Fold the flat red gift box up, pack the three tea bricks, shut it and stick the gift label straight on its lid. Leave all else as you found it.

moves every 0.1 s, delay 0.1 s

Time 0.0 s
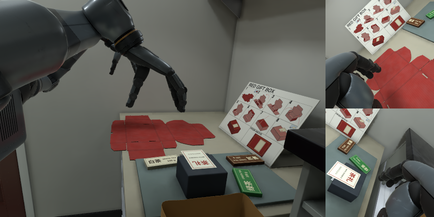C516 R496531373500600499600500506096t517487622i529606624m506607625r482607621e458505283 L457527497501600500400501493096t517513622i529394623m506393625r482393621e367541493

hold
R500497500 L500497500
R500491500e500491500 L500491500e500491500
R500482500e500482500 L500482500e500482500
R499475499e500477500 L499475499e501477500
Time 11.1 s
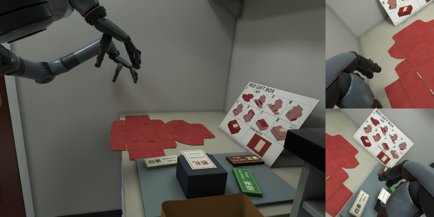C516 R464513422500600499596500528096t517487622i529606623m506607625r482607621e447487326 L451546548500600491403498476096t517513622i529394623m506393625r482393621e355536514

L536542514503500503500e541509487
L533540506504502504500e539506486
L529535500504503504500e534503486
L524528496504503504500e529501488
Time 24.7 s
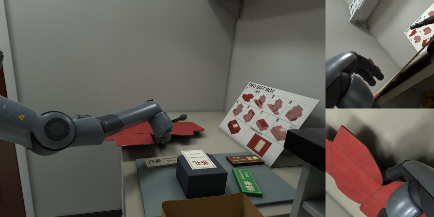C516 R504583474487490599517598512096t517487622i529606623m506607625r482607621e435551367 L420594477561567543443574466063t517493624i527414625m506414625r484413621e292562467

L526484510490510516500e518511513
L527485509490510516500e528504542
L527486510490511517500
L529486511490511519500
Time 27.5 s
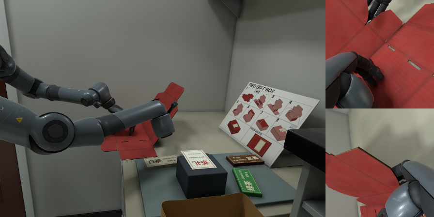C516 R497573474448491585560566544096t517487622i529604624m506606625r482608621e435551367 L456597487501600501400501491064t517493623i527413625m506413624r484413621e343554507

R482504493502484481500i500502499 Li500500499
R483506492503484481500 Li500501500m500500502
R484506492503484480500i500503499m500500499
R484507492503484480500
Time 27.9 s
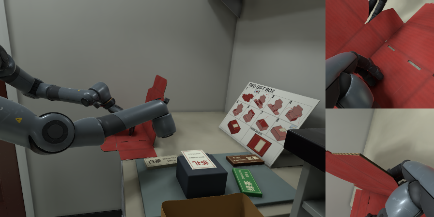C516 R488574471429507571565545561096t517487622i529602625m506606625r482607621e436551366 L456597487500600501400501491064t517493623i527413624m506413624r484413621e344554507

R485507492504484480500r500495502 L497513499
R485508491504484480500m500500501
R484510490503483481500
R484512490502483482500
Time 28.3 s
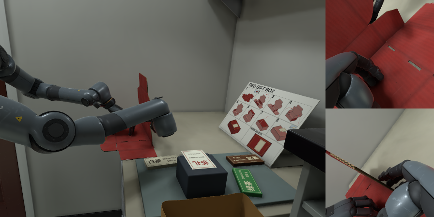C516 R481577467420527554559521578096t517487622i529606623m506607624r482607621e436550366 L456597487500600501400501491063t517493623i527414625m506414625r484413621e344554507

R485513490502483482500
R485513490502484483500
R490510493501489490500
Lm500499501
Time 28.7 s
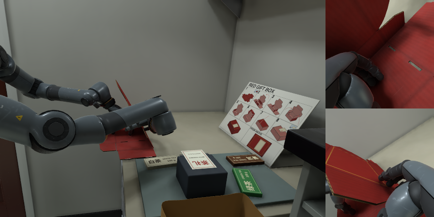C516 R475581463420547536543504590096t517487622i529606623m506607625r482607621e436550366 L456597487501600501400501491063t517493623i527414625m506414625r484413621e344554507

R506499504497505508500e503495500
R514495509496513516500
R518492510495517519500r500496500
R518492511495518520500
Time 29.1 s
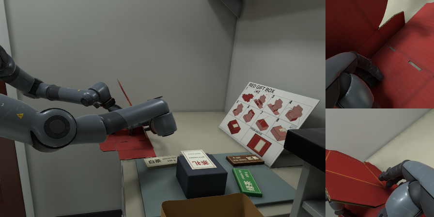C516 R477579465418538543551512585096t517487622i529606623m506607625r482605622e437549366 L456597487500600501400501491063t517493623i527414625m506413624r484413621e344554507

R518494511495517521500r500499500 Lm500498501
R517496510495516522500
R517497510495516522500
R517498510495516522500r500500501
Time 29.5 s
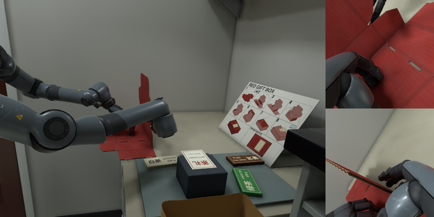C516 R485576469424514563563537568096t517487622i529606623m506607625r482605621e437549366 L456597487500600501400500491063t517493623i527414625m506413624r484413621e344554507

R518498509495516522500r500501500
R519499509496517521500
R522501508497518520500
R523503506496518519500
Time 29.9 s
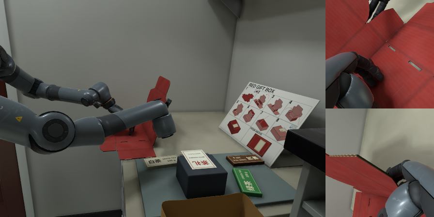C516 R492574472437498578564557553096t517487622i529606623m506607625r482606621e436550366 L456597487500600501400500491063t517493623i527413625m506413624r484413621e344554507

R520507497493512512500
R515512485490503505500r500501500
R511517471486495499500
R506519465484490495500 Lm500499502
